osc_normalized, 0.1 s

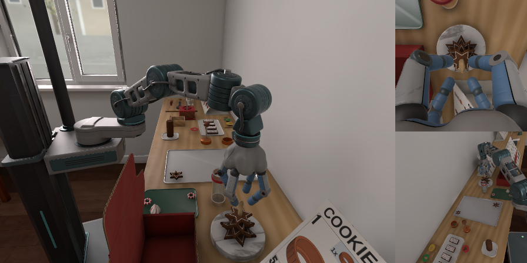R 461 -527 156, 1 -2 -100, 49 -87 2, 43, tips 0 -32 157, 30 0 157, 0 31 157, -31 0 157. Base. Camera 190 -887 540, 33 85 -42, 94 -35 2

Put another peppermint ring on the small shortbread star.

[-0.016, 0.114, 0.033, -0.058, -0.047, 0.011, 0.54, 0.000, 0.000, 0.000, 0.000, 0.000, 0.000, 0.000, 0.000, 0.000, 0.000, 0.000, 0.000, 0.000, 0.000, 0.000]
